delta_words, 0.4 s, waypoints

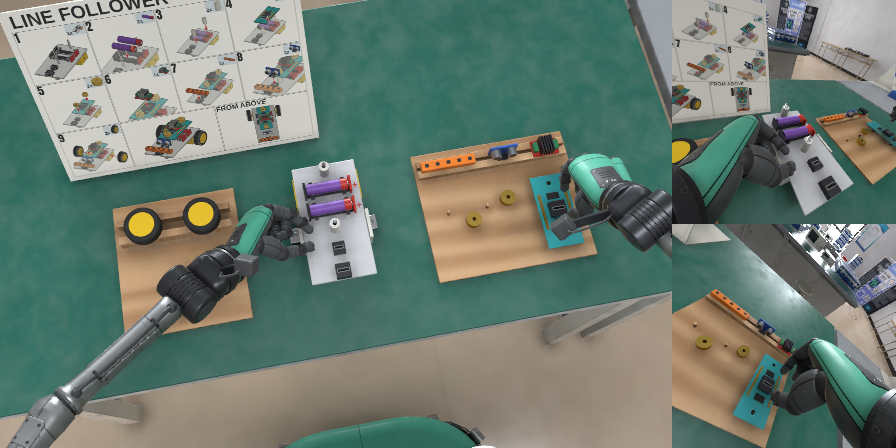R 358 1059 380, 1 100 0, -19 0 98, 15, tips 15 26 125, 15 68 126, 7 44 74, -10 40 66, -21 39 59. L -48 1059 318, 75 66 4, 6 0 -100, 4, tips 16 -33 124, 16 -60 125, 6 -44 74, -10 -40 66, -21 -39 59. Base. Camera 1136, 0 95 30, 100 0 0

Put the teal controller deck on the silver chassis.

R left 5 down 40 near 1 tipaway 0 open 2t500498500i500500500m500500500r500500500l500500500 L down 9 tipleft 1 open 1t491501499i499499500m500500500r500500501l500500500 B500500500
